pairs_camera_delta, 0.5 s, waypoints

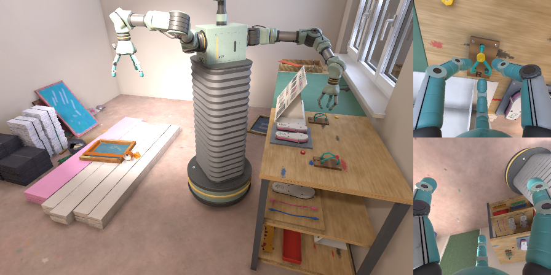R -383 -332 1187, 3 86 52, 91 -23 34, 142, tips 0 -82 147, 71 41 147, -71 41 147. L 740 -188 1448, 3 86 51, 39 46 -80, 36, tips 0 26 147, 22 -13 147, -23 -13 146. Base. Camera 709, -3 -86 -52

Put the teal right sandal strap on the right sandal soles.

R: position x=+0 y=+1 z=-1 rotation rx=+0.1 ry=+0.0 rz=+0.0 | L: position x=+3 y=+19 z=+14 rotation rx=+0.2 ry=-0.4 rz=-0.2 grip=-1 thumb thumb_x=+0 thumb_y=+0 thumb_z=+0 index index_x=-1 index_y=+1 index_z=-1 middle middle_x=+0 middle_y=+0 middle_z=+0 | base forward=+0 left=+0 turn_left=+0.0
